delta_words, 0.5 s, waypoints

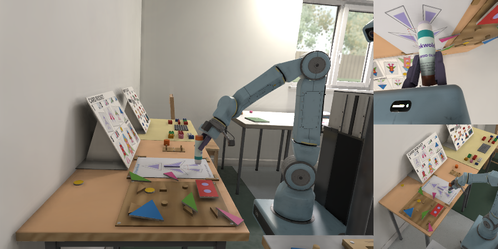R 70 257 891, -55 80 -24, 35 -4 -94, 29. Base. Camera 349, 1 19 98, 100 -6 0

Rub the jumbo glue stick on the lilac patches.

R right 5 down 8 near 13 tipaway 2 ccw 4 tipleft 1 close 29 B500500500
